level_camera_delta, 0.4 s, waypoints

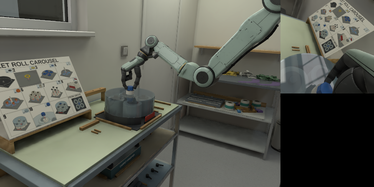R -42 285 1138, 1 100 -1, -97 0 -25, 16, tips 19 30 148, 20 78 150, 9 53 77, -13 50 69. Base. Camera 1342, 1 27 96, 100 -5 0

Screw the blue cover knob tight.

R500499499501573500485t503516496i502483495m500500499r500500499 B500500500
